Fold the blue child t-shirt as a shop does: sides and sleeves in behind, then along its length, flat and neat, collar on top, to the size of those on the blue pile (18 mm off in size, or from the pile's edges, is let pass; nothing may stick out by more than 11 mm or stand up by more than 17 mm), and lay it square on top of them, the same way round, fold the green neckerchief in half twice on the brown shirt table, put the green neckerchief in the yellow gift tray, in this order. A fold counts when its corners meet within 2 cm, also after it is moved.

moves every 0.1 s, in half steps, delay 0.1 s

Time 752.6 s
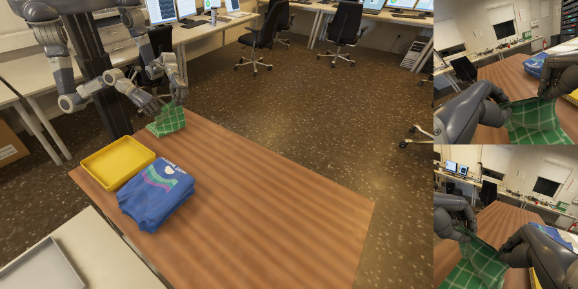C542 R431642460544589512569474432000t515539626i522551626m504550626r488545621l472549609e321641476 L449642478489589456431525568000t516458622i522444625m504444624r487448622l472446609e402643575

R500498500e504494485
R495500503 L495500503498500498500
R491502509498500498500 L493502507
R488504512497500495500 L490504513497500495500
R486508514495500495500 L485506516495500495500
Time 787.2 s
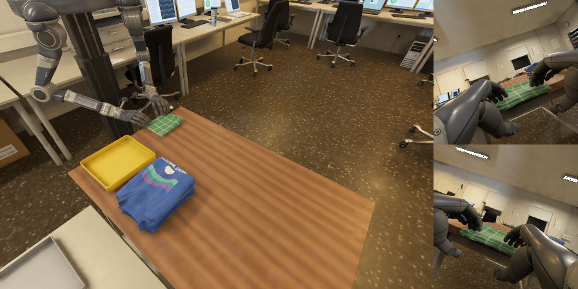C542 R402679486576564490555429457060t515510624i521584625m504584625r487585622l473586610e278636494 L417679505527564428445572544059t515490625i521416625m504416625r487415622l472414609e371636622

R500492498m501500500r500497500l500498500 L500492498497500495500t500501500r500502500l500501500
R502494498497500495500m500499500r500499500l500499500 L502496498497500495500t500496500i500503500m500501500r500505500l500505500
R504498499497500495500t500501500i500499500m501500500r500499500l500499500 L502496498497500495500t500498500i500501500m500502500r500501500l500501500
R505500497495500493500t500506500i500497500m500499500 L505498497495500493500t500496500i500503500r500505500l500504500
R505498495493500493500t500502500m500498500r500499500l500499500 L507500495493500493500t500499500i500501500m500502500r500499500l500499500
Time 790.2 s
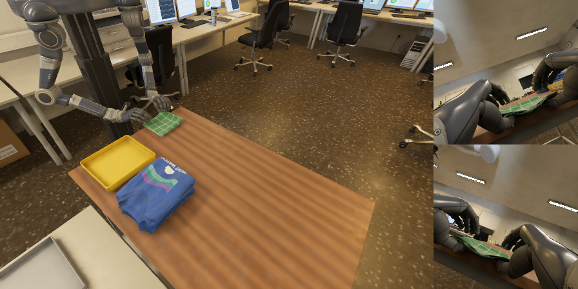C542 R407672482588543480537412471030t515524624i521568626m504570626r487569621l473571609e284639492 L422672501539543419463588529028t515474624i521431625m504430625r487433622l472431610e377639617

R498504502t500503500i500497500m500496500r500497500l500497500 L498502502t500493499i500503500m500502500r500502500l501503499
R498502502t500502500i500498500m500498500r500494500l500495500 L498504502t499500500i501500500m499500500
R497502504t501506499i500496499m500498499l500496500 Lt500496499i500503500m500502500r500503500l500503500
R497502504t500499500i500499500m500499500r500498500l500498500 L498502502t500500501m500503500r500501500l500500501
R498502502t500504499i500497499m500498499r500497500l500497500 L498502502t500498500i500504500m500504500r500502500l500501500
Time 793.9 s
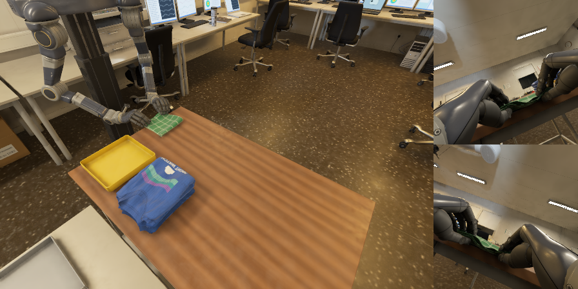C542 R406675484588543480537412471000t516537626i523551626m504553627r487549623l472549610e285640506 L421675503539543419463588529000t515460623i520445625m504445624r487447622l472447609e377639617

R500492500504500503500 L500492498504500503500
R500488500503500505500 L500488500503500505500e502496511
R502484498505500505500 L500484500503500507500e502496512
R502484498505500507500 L502484498505500507500
R502484498505500507500 L502482498505498507500
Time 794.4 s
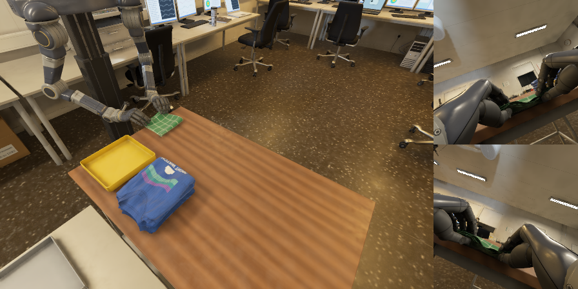C542 R406673483586547482540414468000t516537626i523551626m504552627r487547622l472549610e282639508 L421673502537547420460586532000t515460623i520445625m504445624r487448622l472447609e376638619

R503482496505500507500 L502482498505500507500
R503482496507500507500 L502484498507500507500
R502482498507500507500 L502484498507500507500
R502484498505500507500 L503484496505500507500
R503482496507500507500 L503482496507500507500
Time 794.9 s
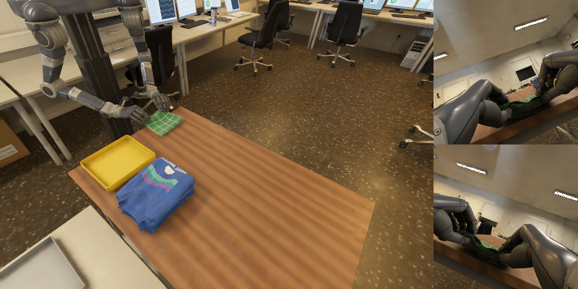C542 R407669483583554484546419464000t516537626i523551626m504552627r487547622l472549610e281638510 L422669502534554423454581536000t515460623i520445625m504445624r487448622l472447609e374637621

R505482495507500509500 L505482497507500509500
R507480495507500509500 L507480497507500509500
R507480497507502509500 L507482495509500509500
R505480495507502509500 L505480495507500509500
R505482495507500507500 L505480495507500509500
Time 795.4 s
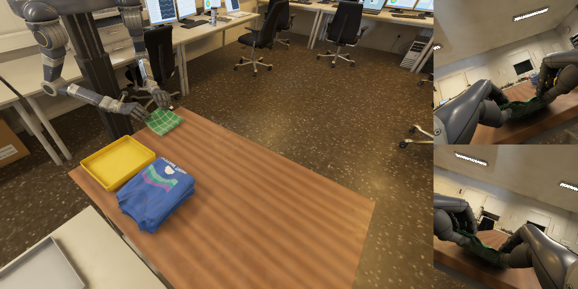C542 R409664481577562488553426458000t516537626i523551626m504552627r487547622l472549610e281638515 L424664500529562427447574542000t515460623i520445625m504445624r487448622l472447609e368637619

R507480495507498507500 L507480495507500507500
R507480495507500507500 L507480493505500507500
R507480493507500507500 L507480493505500507500
R509480493505500507500 L507480493505500507500
R509478493505500507500 L509478493505500507500
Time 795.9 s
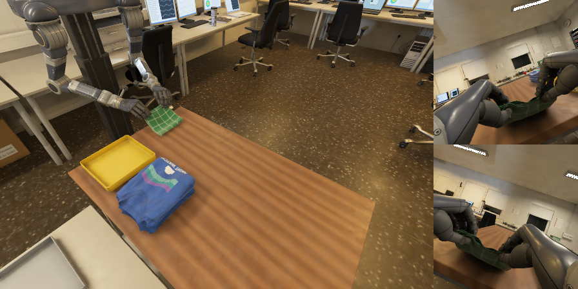C542 R411659480573568492558433454000t516537626i523551626m504552627r487547622l472549610e286638521 L426659499524568431442567546000t515460623i520445625m504445624r487448622l472447609e358638611

R509478491505500505500 L509478491505500507500t502486495
R512478490505500505500 L511478492505500505500
R511478492505500505500 L512478490503500505500e475502452
R512478490503500505500 L514478490503500507500i500509497r500501499
R511478492503500507500 L513476492503502507500
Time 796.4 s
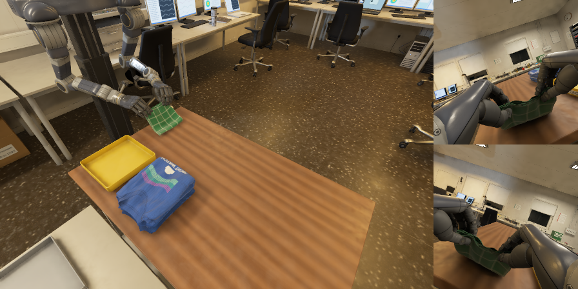C542 R414654477569573495562439451000t516537626i523551626m504552627r487547622l472549610e293640525 L428654496520572434438562549000t515460623i520444625m504445624r487448622l472447609e350638598

R511478492505500507500 L511478492505500505500m501503499
R511478492505500505500 L511478492505500505500l501501500
R512478490504500503500 L511478492503500505500m500504499
R510478489503500505500 L510476489503500505500
R509478491503500505500e525510484 L509476491503500505500
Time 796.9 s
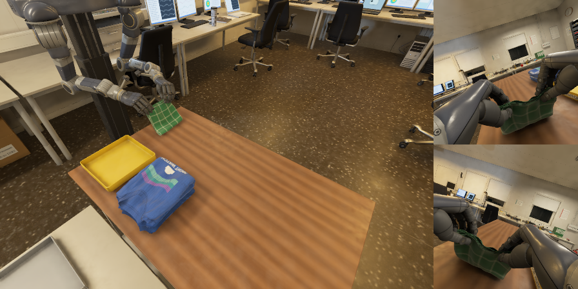C542 R417648475565576498565444448000t516537626i523551626m504552627r487547622l472549610e301642523 L432648494516576437435556552000t516460623i521444625m504445625r487449621l473448609e352640590

R509476491503500505500e524510479 L511476492503500505500i499509497r501501500
R509476491503500505500e523510471 L509476491503500505500
R509476491505500505500e520510465 L510476489503500505500
R510476489505500505500 L510476489503500505500r500501500
R508474489503500505500 L508476489503500505500t501485494
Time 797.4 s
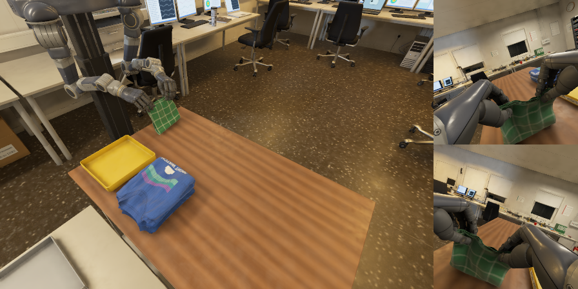C542 R420642472561579501567449446000t516537626i523551626m504552627r487547622l472549610e307645515 L435642491512579440433551553000t516460623i521445625m504446625r488449622l473448609e362644587

R507476491 L507476491503500505500
R507476491502500502500 L507476491504500503500
R506478491503500505500 L508478489504500503500
R506480489503500505500 L506480489
R508482489 L506482491502500502500
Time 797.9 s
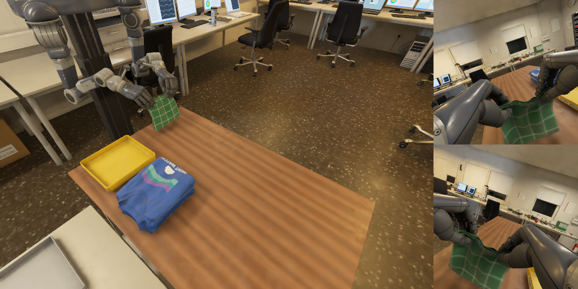C542 R422636469558581503569453445000t516537626i523551626m504552627r487547622l472549610e311647503 L438636488510581443431547555000t515460623i521445625m504446625r488450622l473448609e379647588

R504482486502500502500 L502484488501500504500e576496508
R501482484504500503500 L501484484501500504500e582492507
R499484480504500503500 L501484480502500502500e577490498
R496484475502500502500 L494482475502502502500e571486489
R493484470502500502500 L493482470
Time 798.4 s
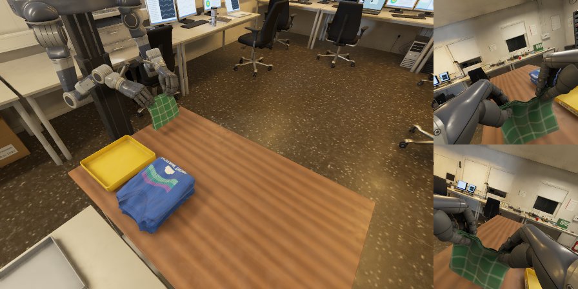C542 R423632464556583506570456444000t516537626i523551626m504552627r487547622l472549610e315646494 L438632483507583444429544556000t515460623i521445625m504446625r488450622l473448609e399645589

R489484468502500502500 L491484470502500500500
R489484470 L489484470502500502500
R488486472502500502500 L487484470502500502500
R488488472 L488488472
R490490476 L492490476
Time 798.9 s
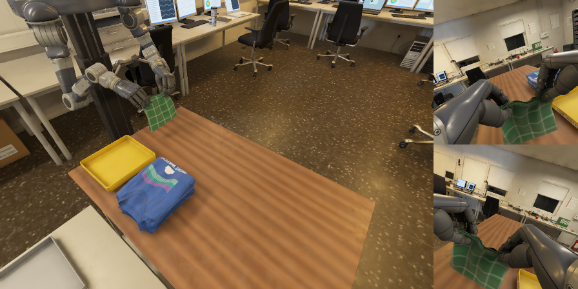C542 R421628455554584507571459443000t516537626i523551626m504552627r487547622l472549610e317645488 L436628474506584446429541557000t515460623i521445625m504446625r488450622l473448609e412640582

R492492485 L492492485
R494494489 L493494491500500502500
hold
R498498500 L496498499500500500500
hold
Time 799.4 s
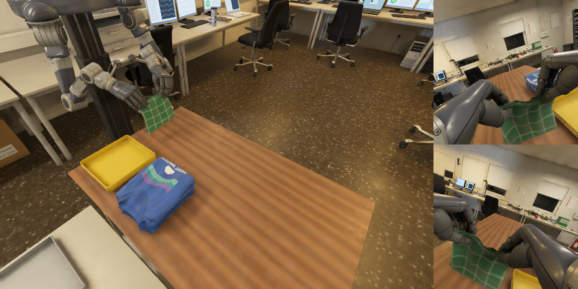C542 R420627452554584507571459443000t516537626i523551626m504552627r487547622l472549610e318645486 L435627471505584446428541557000t515460623i521445625m504446625r488450622l473448609e415639579

hold
hold
hold
hold
R499500504 L499500504
hold
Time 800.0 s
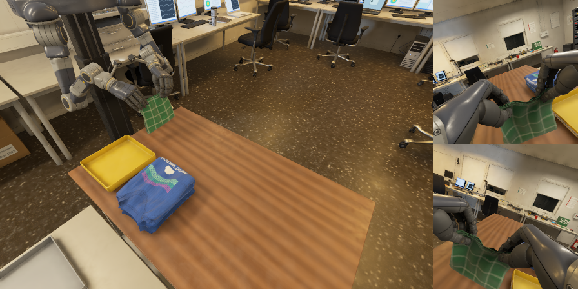C542 R420627452554584507571459443000t516537626i523551626m504552627r487547622l472549610e318645486 L435627471505584446428541557000t515460623i521445625m504446625r488450622l473448609e414639579

hold
R498498502
hold
R498498500 L498498500
R495498495 L495498495
R492498487502500502500 L492498487
R487498478 L487498478502500500500
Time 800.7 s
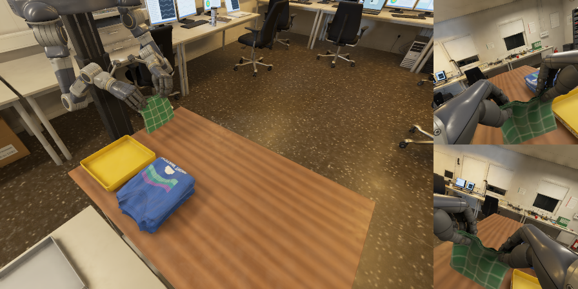C542 R419627450554584507571459443000t516537626i523551626m504552627r487547622l472549610e318645486 L434627469505584446428541557000t515460623i521445625m504446625r488450622l473448609e415639578

R483498469 L483498469
R478496460 L480496460
R477494454 L477496454500500502500
R476496450502500502500 L474496449e524474451
R472498445 L474496445
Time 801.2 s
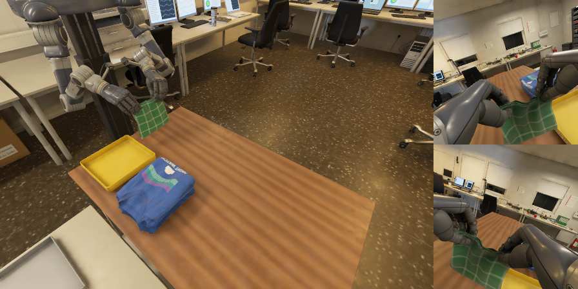C542 R414626439553585508572461442000t516537626i523551626m504552627r487547622l472549610e317644481 L429626458504585447428539557000t515460623i521445625m504446625r488450622l473448609e421634567

R471496441e491488466 L473494443502500500500
R471494441 L471494443
R473496441500500502500 L471496441500500502500
R475496443 L473496443
R474496445502500500500 L476496446
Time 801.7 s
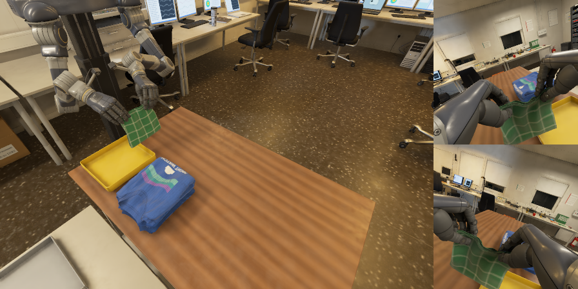C542 R407625422552585508572462443000t516537626i523551626m504552627r487547622l472549610e316640473 L421625441503585448428538558000t515460623i521445625m504446625r488450622l473448609e422626552

R478496450 L478496450500500500500
R481496454 L483496455
R484498459 L486496461
R488498464 L487498466e495476467
R489498466 L489500466e495476469
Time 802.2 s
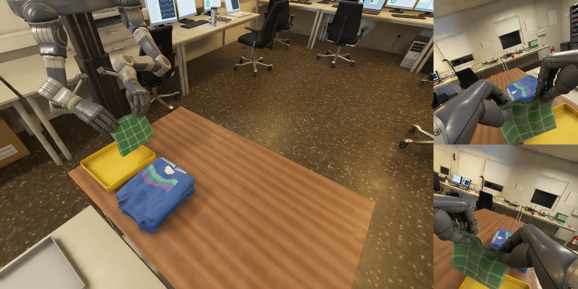C542 R402625409552585509572462442000t516537626i523551626m504552627r487547622l472549610e315637466 L417625428503585448428538558000t515460623i521445625m504446625r488450622l473448609e420620541

R489500466 L491500466
R491502466 L489500466
R491502466 L489502466
R493502467 L493502468
R493504468 L495502471
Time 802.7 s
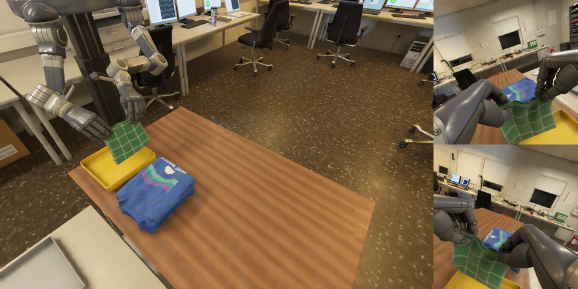C542 R400626399552585509572462442000t516537626i523551626m504552627r487547622l472549610e315634461 L415626418503585448428538558000t515460623i521445625m504446625r488450622l473448609e417614533

R494502473 L494504473
R496504475 L496504475
R498504477 L497504479
R501504484 L499504484
R500504488 L502504486
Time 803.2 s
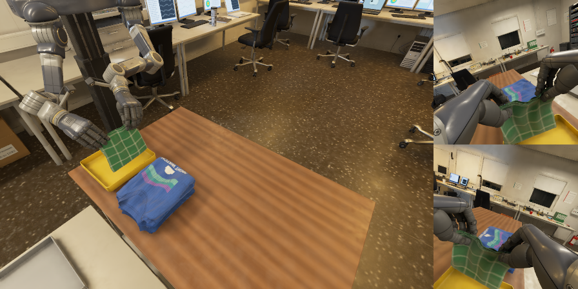C542 R399628391552585509572462442000t516537626i523551626m504552627r487547622l472549610e315631457 L414628410503585448428538558000t515460623i521445625m504446625r488450622l473448609e413610528

R502506490 L502506490
R503508492 L503508492
R503510492 L503510492
R503512492 L503512494
R501514494 L501514496
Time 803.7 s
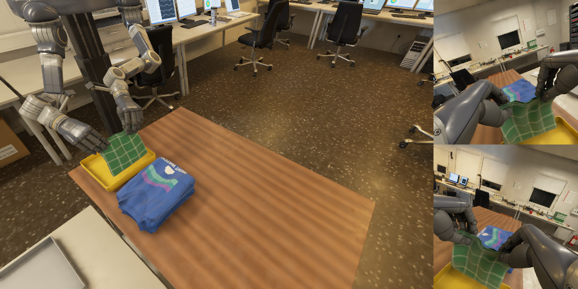C542 R400631388552585509572462442000t516537626i523551626m504552627r487547622l472549610e316631456 L415631407503585448428538558000t515460623i521445625m504446625r488450622l473448609e411609526

R501514496 L503514496
R502514498 L502514498
R502514502 L502514500
R499516504 L499516504
R499516504 L497514504
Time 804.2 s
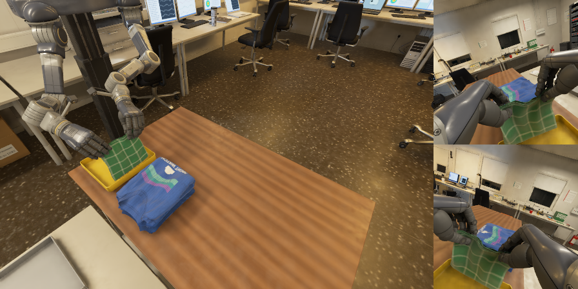C542 R400635387552585509572462442000t516537626i523551626m504552627r487547622l472549610e317631457 L415635406503585448428538558000t515460623i521445625m504446625r488450622l473448609e410609526

R499516504e494500501 L497516504
R497514504 L499518506
R497514504 L497516506
R497514506 L497512506
R495512507 L495510505
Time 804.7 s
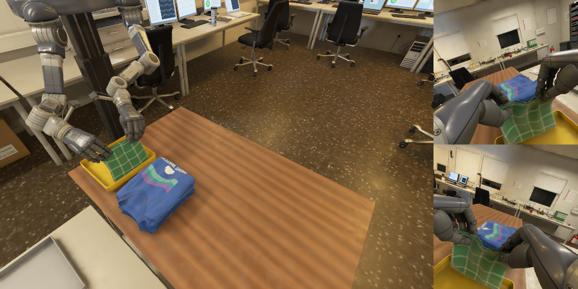C542 R400640388552585509572462442000t516537626i523551626m504552627r487547622l472549610e315632459 L414640406503585448428538558000t515460623i521445625m504446625r488450622l473448609e409611527

R493510507 L494510509
R491508509498500500500 L490510511
R488506512 L488508512498500500500
R488506514498500498500 L486508514
R488508514 L490508515498500498500e503506505
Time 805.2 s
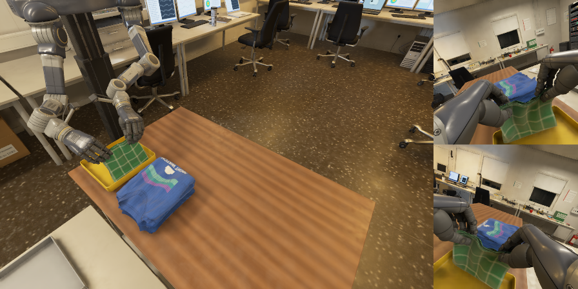C542 R397643390552585508572461442000t516537626i523551626m504552627r487547622l472549610e314635462 L412643408503585447428539558000t515460623i521445625m504446625r488450622l473448609e409614528

R488508512 L488508512e503504505
R488508512 L488508512
R488508512498500500500 L488508512
R488508512 L488508512
R488508512 L488508514498500498500
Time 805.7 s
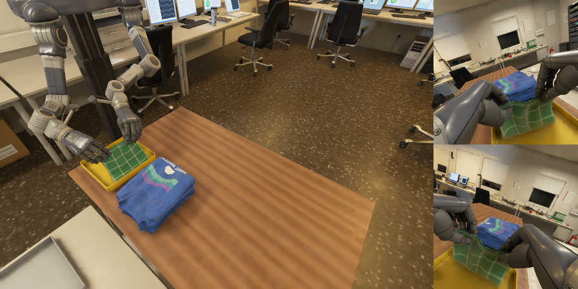C542 R394646392553584507572460443000t516537626i523551626m504552627r487547622l472549610e313637466 L409646411504585447428539557000t515460623i521445625m504446625r488450622l473448609e409616530

R488510514500500498500 L488510514
R488510514 L490510513
R488508512 L488510512
R488508512 L486510514
R486510512498500500500 L486510514498500500500
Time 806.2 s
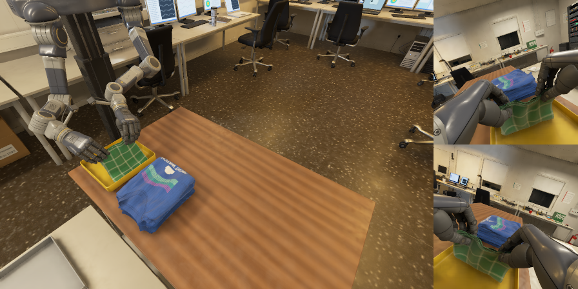C542 R390649395554584507571459443000t516537626i523551626m504552627r487547622l472549610e312640471 L405649414505584446429541557000t515460623i521445625m504446625r488450622l473448609e408619532

R486512514 L488512514
R486512514 L486512514498500498500
R486514514 L486512514
R488512512498500498500 L488512512
R488510512 L490512513
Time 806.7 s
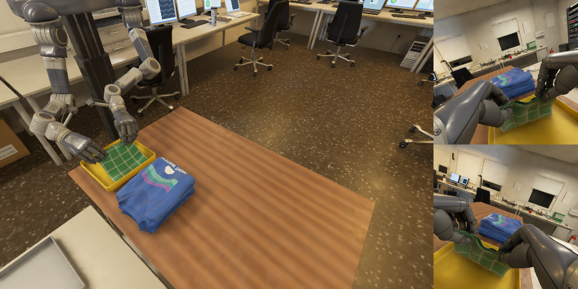C542 R387653398555584506571458443000t516537626i523551626m504552627r487547622l472549610e311642476 L402653417506584445429542557000t515460623i521445625m504446625r488450622l473448609e407622535

R490508511 L490508511
R493506507 L493504507
R497502506 L495502505
R499500504
hold
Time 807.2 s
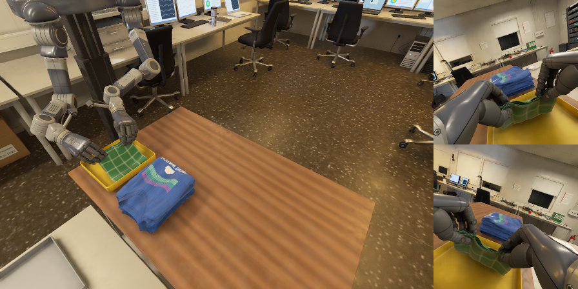C542 R385654399555583506571458443000t516537626i523551626m504552627r487547622l472549610e311643478 L400654418506584445429542557000t515460623i521445625m504446625r488450622l473448609e406623535

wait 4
R499496504
hold
hold
hold
R499500504 L499500504
R497504506 L497502506
R493506507 L493506509498500498500
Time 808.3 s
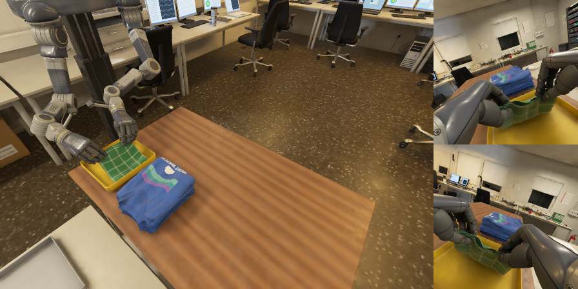C542 R385655399555583506571458443000t516537626i523551626m504552627r487547622l472549610e311643479 L400655418506584445429542557000t515460623i521445625m504446625r488450622l473448609e406623536

R490508511 L490510511
R488512512498500498500 L488512512
R488514512 L488514514
R488516512 L488516514
R488516514 L488516512498500498500
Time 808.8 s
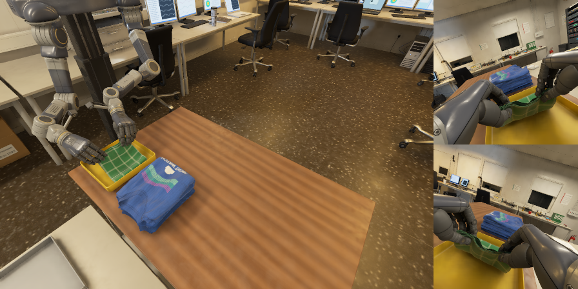C542 R382658401556583506570456444000t516537626i523551626m504552627r487547622l472549610e311644483 L397658421507583445430543556000t515460623i521445625m504446625r488450622l473448609e405626537

R488514512 L488514512
R488512510 L490514513
R488512510 L490512511
R490512511 L491512509e500498498
R491512509 L491512509
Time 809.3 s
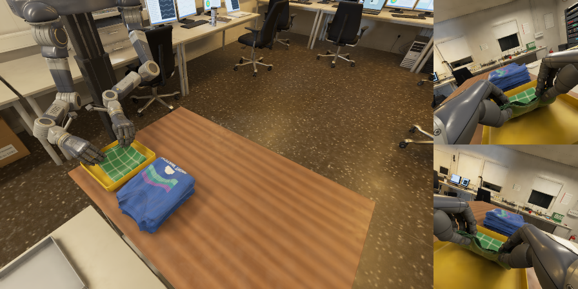C542 R379662404556583506570457444000t516537626i523551626m504552627r487547622l472549610e311645487 L394662423507583444430544556000t515460623i521445625m504446625r488450622l473448609e404627539

R491512509 L493510509
R492512511 L490512511
R492510511 L490512511
R491510509 L493512509
R491510509 L493510509
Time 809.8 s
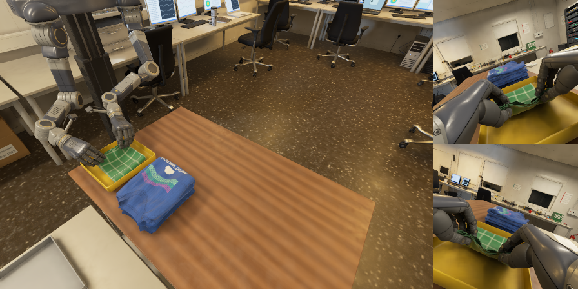C542 R377666406556583506570457444000t516537626i523551626m504552627r487547622l472549610e311645490 L392666425507583444430544556000t515460623i521445625m504446625r488450622l473448609e403628540

R495508507 L493508509
R495506507 L493506507
hold
R497502504 L497502504
L499500504
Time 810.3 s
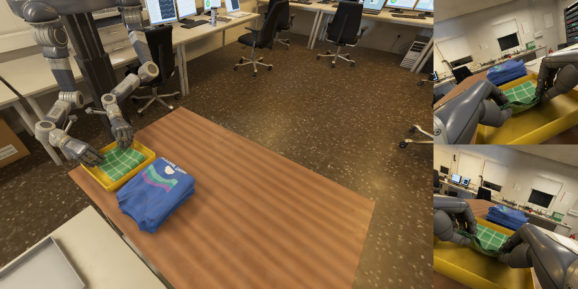C542 R375668407556583506570457444000t516537626i523551626m504552627r487547622l472549610e311646491 L390668426507583444430544556000t515460623i521445625m504446625r488450622l473448609e402629540

R499498504498500500500
hold
R500498502
hold
hold
hold
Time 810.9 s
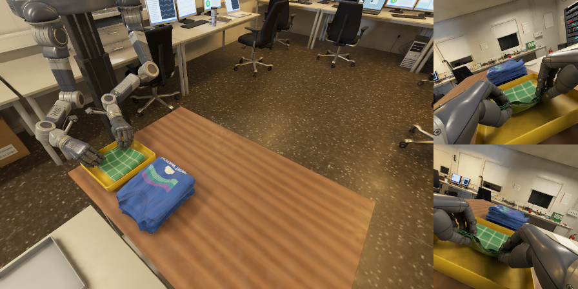C542 R375668407556583505570456444000t516537626i523551626m504552627r487547622l472549610e311646491 L390668426507583444430544556000t515460623i521445625m504446625r488450622l473448609e402629540

Rt501518494i497492497m500495497r500502500l500502500 Lt501490497i500507498m501502499r500499500l499498500
Rt500510496i498497498m500498497r500504500l500505500 Lt500499499i500500499m500497500r500493500l500495500
R502498502502500500500t500497498i499506499m500509499r500510500l500513501 L502498502500500502500t500506501i500496500m500494500r500490500l500490500
Rt500504499i499503500m500501499r500505500l500505500 Lt499506501r500492500l500493500
Rt500495498i499510498m500509499r500510500l500510500 Lt499510501i500492500m500493500r500492500l500493500
R500498502500500502500t500498499i499507499m500502499r500504500l501503499 L500498502502500500500t500505500i500495500m500497500r500496500l500495500
R500496502t500490500i500511500m500510500r500511500l500509499 Lt500506500i500494500m500494500r500494500l500493500
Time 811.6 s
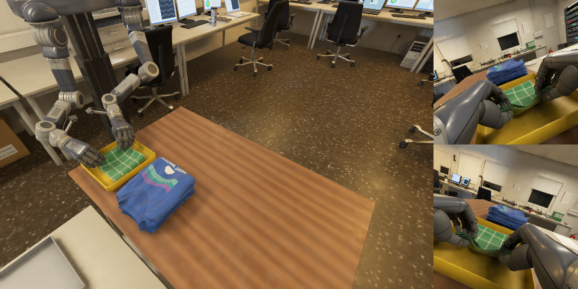C542 R375668407556583506570457443007t515536624i521557625m504559625r487558622l472561610e311646491 L391668426507583444430543556015t515468624i521438625m504438625r488438622l472437609e403629540

Rt500496500i500504501m500503500r500504500l500503499 L500496502m500497500r500497500
R500496502t500492500i500507500m500508500r500508500l500508500 L500496502500500502500t500505500i500495500m500495500r500495500l500494500
R500496502502500502500t500496500i500503500m500503500r500503500l500504500 L500494502t500504500
R499494504t500493500i500506500m500506500r500507500l500507500 L500494502502500502500t500505500i500495500m500495500r500495500l500495500
R499494504t500496500m500503500r500504500l500503500 L499496504
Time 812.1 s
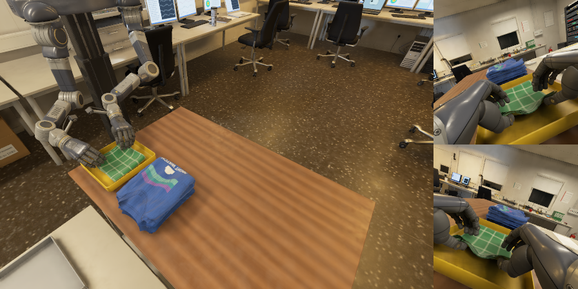C542 R375668407554584507571459443026t515527624i521567625m504567625r487567622l472570609e311646490 L390668426506584445429542557028t515474624i521432625m504432625r487431622l472429609e403629540

R497496504502500502500t500494500i500505500m500506500r500506500l501505500 L499496504502500502500t500505500i500496500m500495500r500496500l500496500
Rm500504500r500503500 L497496504i500497500r500496500l500497500
R500496502502500502500t500495500i500505500m500505500r500504500l500505500 L497494504502500502500t500505500i500496500m500496500r500496500l500496500
R499494504r500503500l500504500 Li500496500m500497500r500496500l500496500
R497494506502500502500t500496500i500504500m500504500r500504500l500504500 L499496504502500502500t500504500i500496500m500496500r500496500l500496500
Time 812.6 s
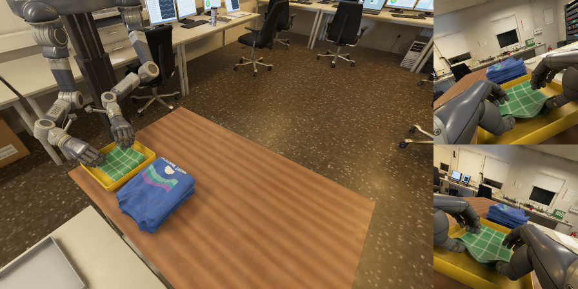C542 R375667407553585508572460443039t515520624i521573625m504574625r487574622l473576609e311646490 L390667426504585447428540557039t515480624i521426625m504426625r487425622l472424609e403629540

R497496506t500496500i500503500m500503500r500504500l500504500 L497496504t501504500i500497500m500496500l500497500
R497496504t500496500i500503500m500503500r500504500 L497494504i500497500r500497500l500497500
R497494504502500502500t500496500i500504500m500503500r500503500l500503500 L497494504502500502500t500504500i500497500m500497500r500497500l500497500
R497494504m500503500r500503500 L497494506i500497500r500497500
R497492504t501497500i500503500m500503500r500503500l500503500 L497494506t500503500i500497500m500497500r500497500l500497500
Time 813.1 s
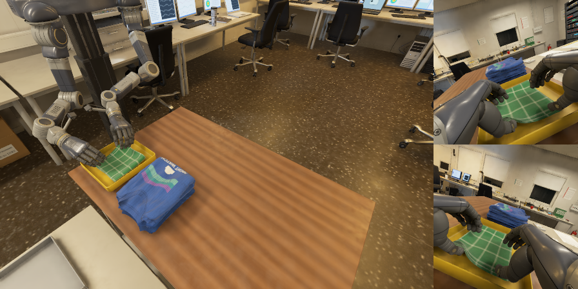C542 R374666408551585509572463442051t514514624i521580625m504580625r487580622l472582609e311645490 L389666427502585448427537558051t515486624i521420625m504420625r487420622l472418610e403629540

R497492506i500502500 L497494506
R497490506t500497500i500503500m500503500r500503500l500503500 L497490506t500503500i500497500m500497500r500497500l500497500
R497490506t500498500i500502500 L497488506t500502500i500498500
R497488506502500502500t500498500i500502500m500502500l500502500 L497488506502500502500t500502500i500498500m500498500r500498500
R495488505 L497488504
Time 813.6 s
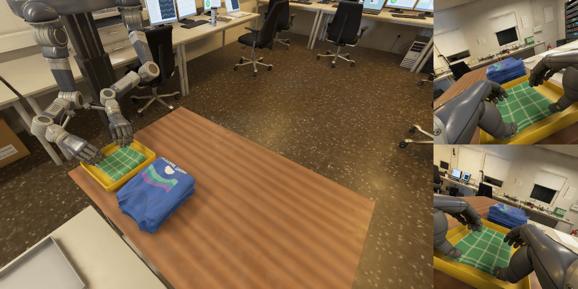C542 R374664408551586509573463442058t515510624i521583625m504583625r487584622l472586609e311646490 L388664427502586448427537558058t515490624i521417625m504417625r487416622l472413609e403629541

R495486503t500499500i500501500m500501500r500501500 L497486504t500501500i500499500r500499500l501499500
R497484506 L497486506
R497482506t500499500i500501500m500501500 L497484506t500501500i500499500m500499500
R495482505502500502500 L497480506
R495478505 L497478506502500502500
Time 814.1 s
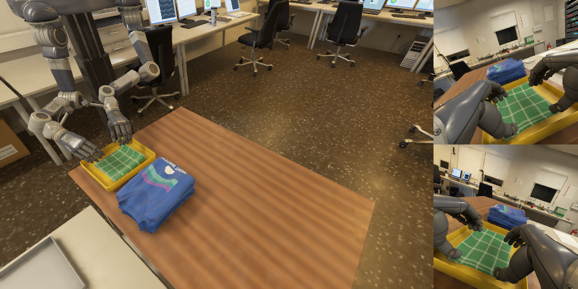C542 R373660409550586510573464442061t515509624i521585625m504585625r487585622l472587609e311645490 L388660428501586449427536558060t515491624i521415625m504415625r487415622l473412609e404629541

R497478506 L495478505
R497476504r500501500l500501500 L495478505r500499500
R497478504 L497478504
R497478504 L499478504
R499478504 L499480504
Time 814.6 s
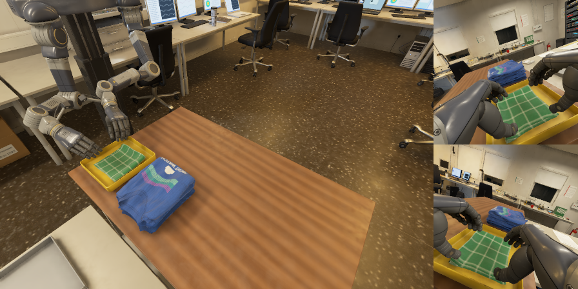C542 R372655410549586510573465441061t515509624i521585625m504585625r487586622l472588609e311645488 L387655429501586450427535559061t515491624i521415625m504415625r487414622l473412609e404628540

R499480504 L497480504
R499480504 L497480504
R500478502 L499480504
R500480502 L500480502e507490491
R499482504 L500480502
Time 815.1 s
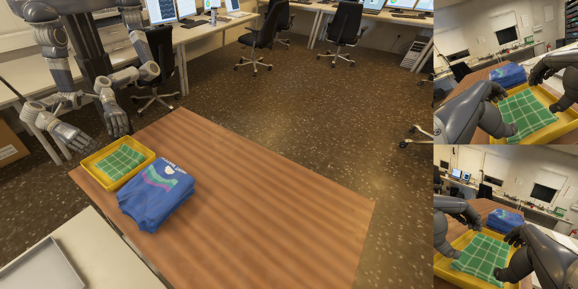C542 R372650410549586510573465441061t515509624i521585625m504585625r487586622l472588609e310645487 L387650429500586450427535559061t515491624i521415625m504415625r487414622l473412609e405627539

R499482504 L500482502
R500484502 L499486504
R500490502 L499488504
R500492502 L500492502
hold
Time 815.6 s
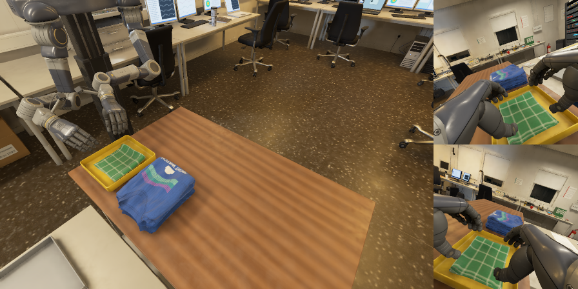C542 R372646410549586510573465441061t515509624i521585625m504585625r487586622l472588609e310644485 L387646429500586450427535559061t515491624i521415625m504415625r487414622l473412609e406626538

hold
hold
R497498504t500499500i500501500m500501500r500501500l500501500 L499496506t500501500i500499500m500499500r500499500l500499500
R497496506t500496500i500503500m500504500r500503500l500503500 L500494510t500504500i500497500m500497500r500497500l500498499
R495492507500500502500i500503500 L502494514502498500500i500497500l500497499
R493490509i500503500m500503500r500503500l501502499 L503492517t500504500i500497500m500496500r500497500l500497499
